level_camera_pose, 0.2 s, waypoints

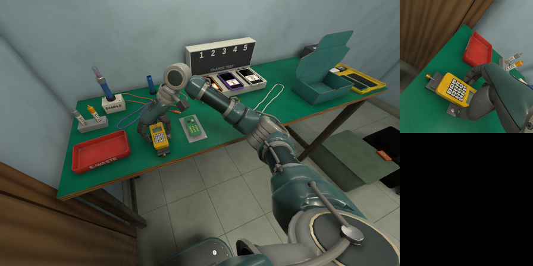R -154 420 353, 0 100 -1, -93 0 -36, 57, tips 15 11 124, 24 83 126, 6 82 125, -10 40 66, -21 39 60. Camera 454, 0 76 65, 100 0 0
R461605338500600499407500464057t500500500i500500500m500500500r500500500l500500500

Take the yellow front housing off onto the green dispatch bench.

R461605338500600499407500464049t500505500i500495500m500495500l500501500
